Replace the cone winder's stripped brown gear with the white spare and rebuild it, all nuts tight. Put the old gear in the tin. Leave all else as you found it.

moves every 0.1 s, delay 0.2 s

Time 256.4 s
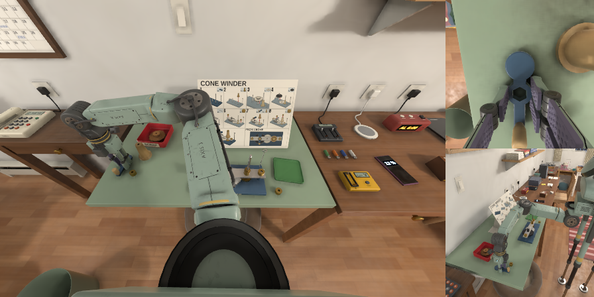C548 R391631344500600500600500496027e481561335 E501549

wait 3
R501488500
R502473499
R508458498
R516451497
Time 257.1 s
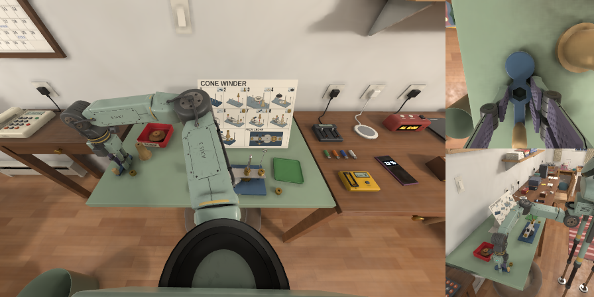C549 R391629344500600500600500496027e481560335 E501549

R527451496500500500500e527476497
R537455494500499500500e536479497
R547462493
R554470491499499499500
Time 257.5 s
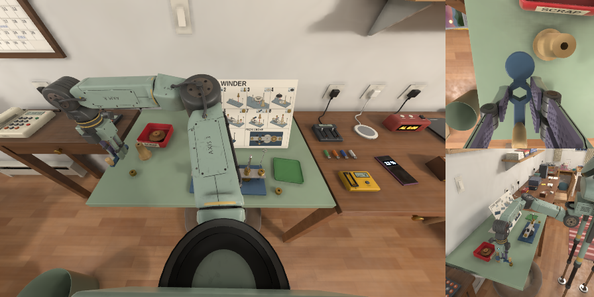C548 R398610343500600501600500496027e488550334 E501549

R559478490499499499500
R561485490499498499500
R563491490
R564495489499499499500e560504483
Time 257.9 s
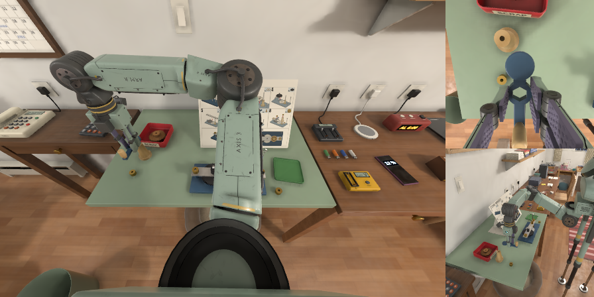C548 R420596339499600501600501497027e511542331 E501549

R564499489499499499500
R563503490499499499500
R564506490499499499500
R563509489499498499500
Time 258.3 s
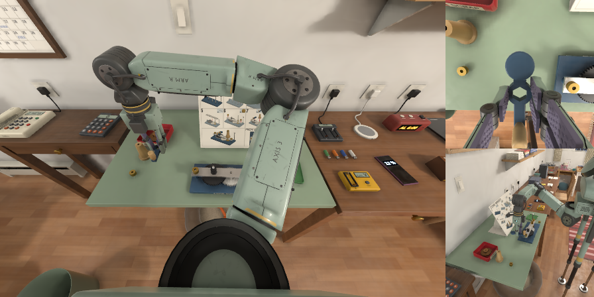C548 R447593334499600501600501500027e536543323 E501549

R562512489e553523463
R559514490499499499500
R548515492
R535515494499499499500
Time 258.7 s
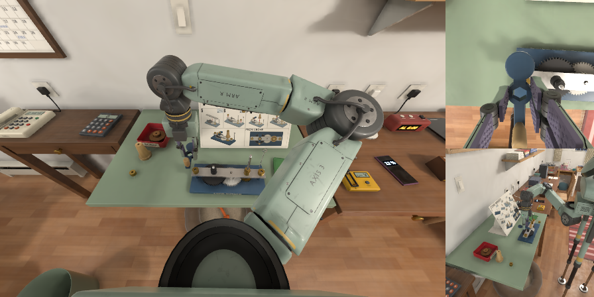C548 R474597330500600501600500502027e561550308 E501549

R519514497
R508513499
R502508500500500500500
hold
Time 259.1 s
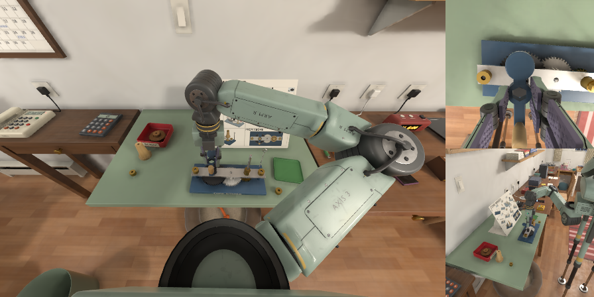C548 R490603327500600500600500503027e573558296 E501549

R500500500
hold
hold
R500502500
R500504499
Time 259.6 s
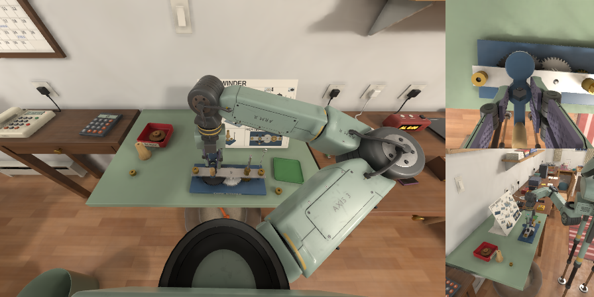C548 R490605327500600500600500503027e574559295 E501549

R500505499
R500505500
R500505500
R500505500
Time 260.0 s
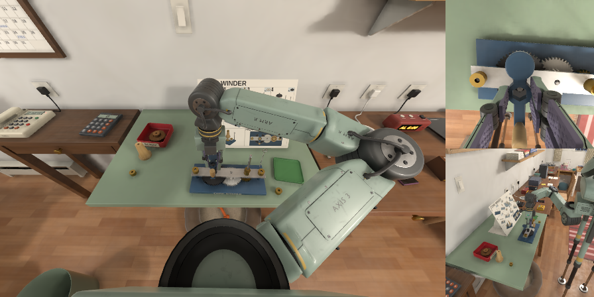C548 R490607327500600500600500503027e574559295 E501549

R500504500
R500504500
R500505500
R500505500
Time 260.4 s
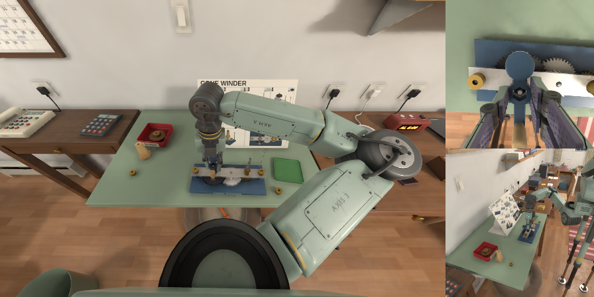C548 R490609327500600500600500503027e574560295 E501549

R500505500
R500500500
hold
hold
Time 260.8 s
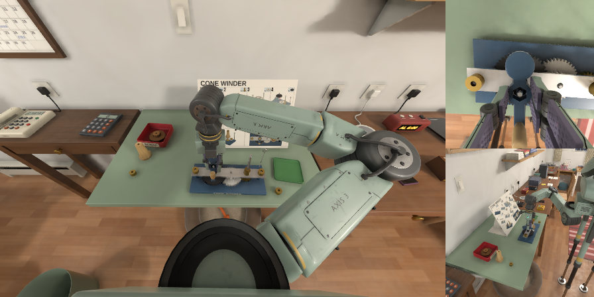C548 R490610327500600501600500503027e574561295 E501549

hold
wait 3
R500500501500498500500
R500500501500495500500
R499501501500494500500
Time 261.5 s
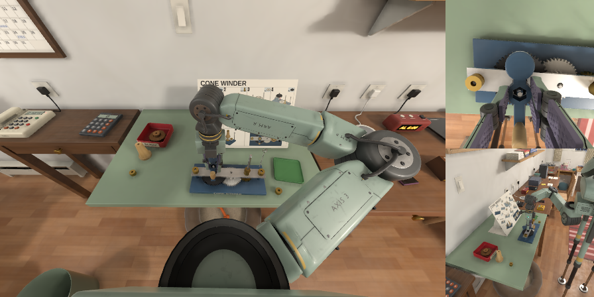C548 R490610327500600500600500503027e574561295 E501549

R499501500501495500500
R499501499
R500501498500500500500
R501501498499502500500
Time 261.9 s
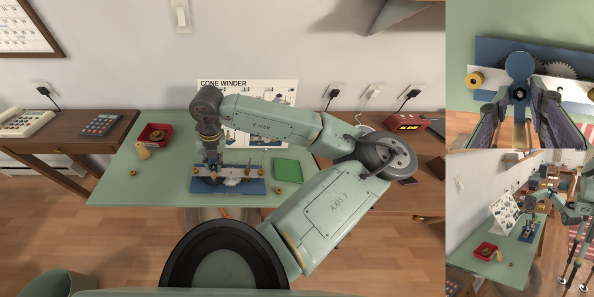C548 R490610327500600501599500511027e574562296 E501549

R501501499500505500500
R501501500500507500500
R501500500500507500500
R501500501500507500500
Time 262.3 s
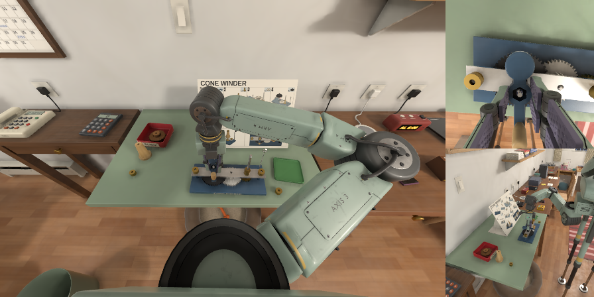C548 R490611326500600501600500506027e574562295 E501549

R501501502500507500500
R500501501500505500500
R499501501
R498501500500499500500
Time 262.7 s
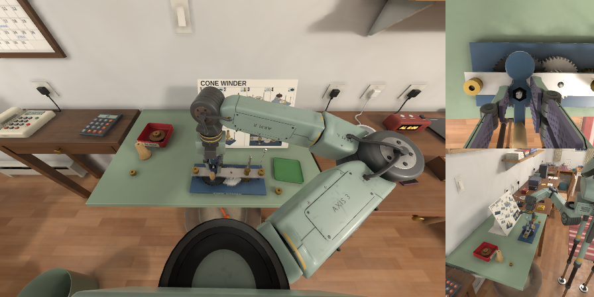C548 R491611327500600501600500495027e574561294 E501549

R498501500500497500500
R500501499500495500500
R501501499500494500500
R501500500500495500500
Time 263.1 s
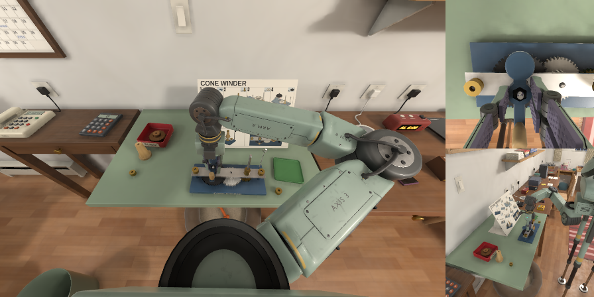C548 R490612327500600501600500498027e574560295 E501549

R500500500
hold
hold
hold
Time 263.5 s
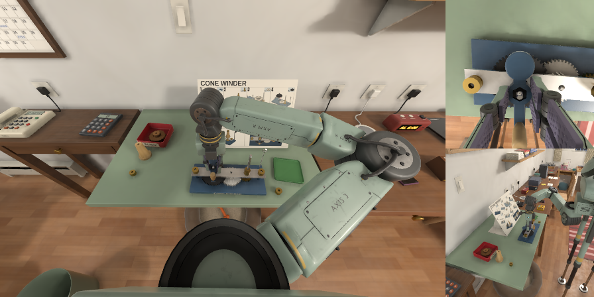C548 R490612327500600501600500503027e574561295 E501549

R500501500
R500502500
hold
R500500500
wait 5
R500500500500500500517
hold
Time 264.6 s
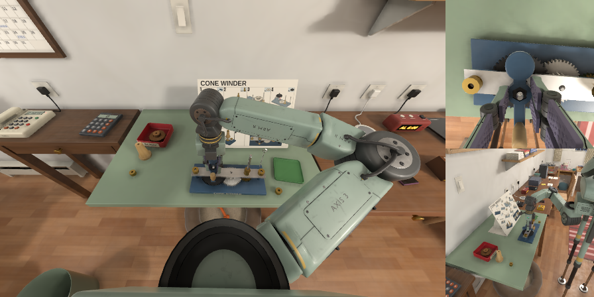C548 R490612327500600501600500503027e574561295 E501549

hold
hold
hold
hold
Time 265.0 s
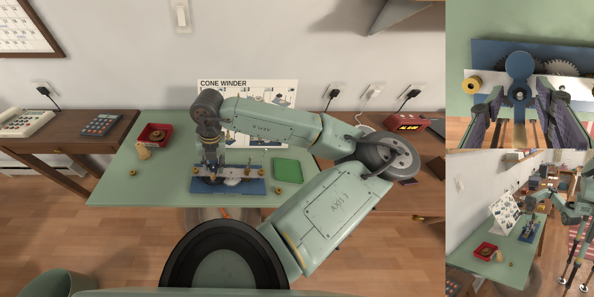C548 R490612327500600501600500503044e574561295 E501549

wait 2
R500490500
R499480500
R494479502500498500500
R486483505500496500500
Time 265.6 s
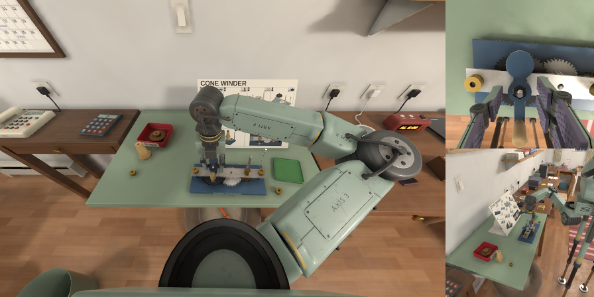C549 R490609327500600501600500503044e574561295 E501549

R472487511499491500500
R458489516499487500503
R450493519500485500500
R445495521501483501500
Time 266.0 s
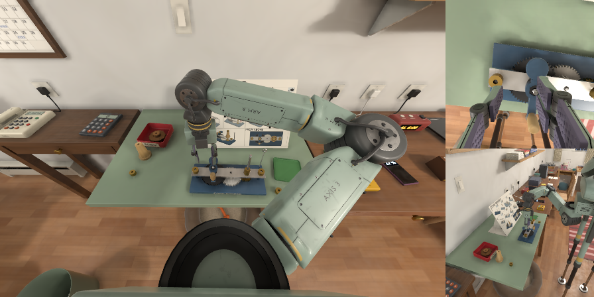C548 R481602330500600500599500513044e568556301 E501549

R444497521501482501500e450499539
R443499521500482500500e448501536
R444501521500483500500e447503531
R444502522501483501500
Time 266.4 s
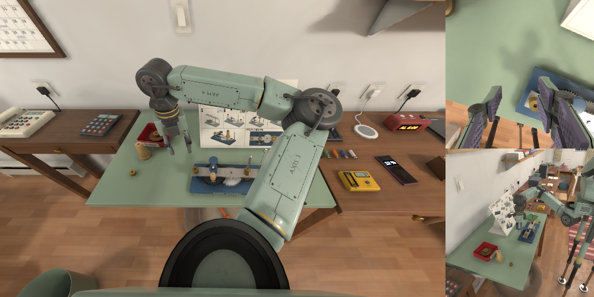C548 R458600339500600500593500538047e548553320 E501549

R443503522501482501500
R443504522501482501503
R445506521501483501500
R448508520501484501500
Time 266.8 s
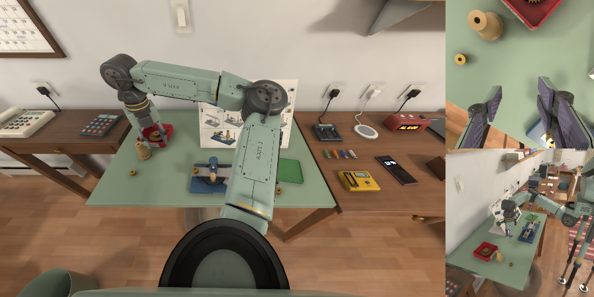C548 R433601349501600499580500560047e524554332 E501549

R456509517501486501500
R467511513501490501500
R483512507501495501500
R494512503
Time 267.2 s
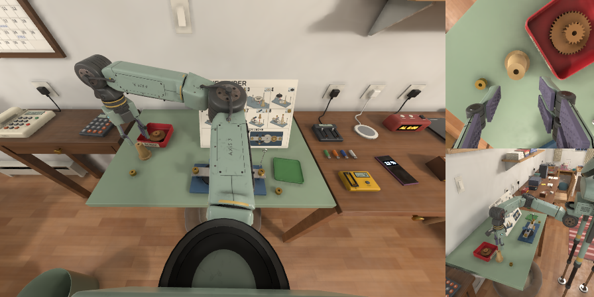C548 R413604356500600499564500576050e501556336 E501549

R499508501501499501500
hold
hold
hold
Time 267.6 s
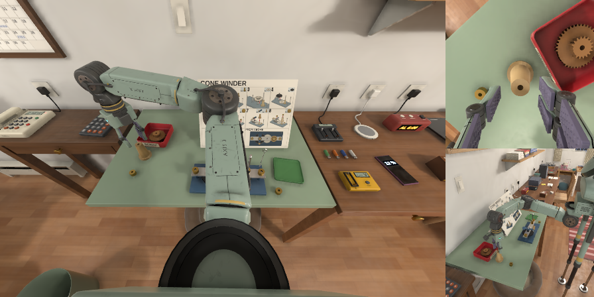C548 R410608357500600500562500579050e497558337 E501549

R500511501
R500523501
R500531500
R500531500
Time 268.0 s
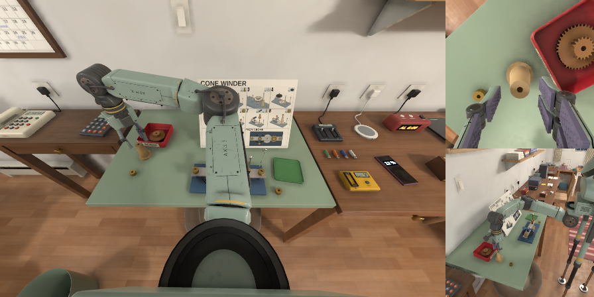C548 R410611358499600500562500579050e497559337 E501549

R500527500
R500522500
R500511500
hold
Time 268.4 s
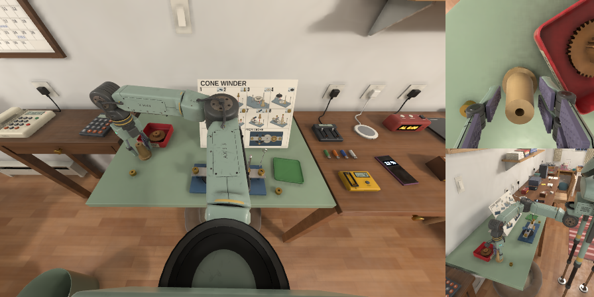C548 R410623358500600500562500579050e498565338 E501549

R500500500
R500500500500500500476
hold
hold
hold
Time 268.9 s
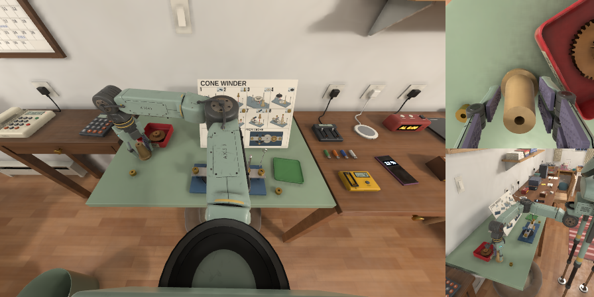C548 R410625358500600500562500579049e498567338 E501549

hold
hold
hold
hold
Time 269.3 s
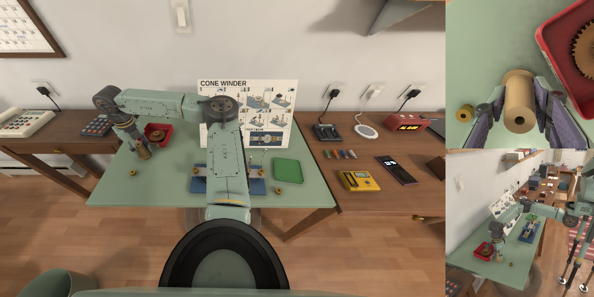C548 R410625358500600500562500579036e498567338 E501549

hold
hold
R503491499
R508481498500498500500
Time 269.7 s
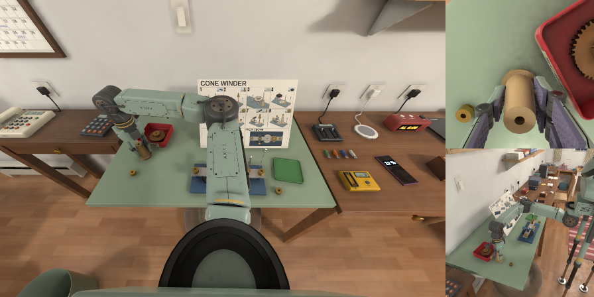C548 R410625358500600500562500579036e498567338 E501549

R521474494500494500500
R534472491500491499500e531491497
R544471488499489500500e543491494
R551472486499487499500e548491491
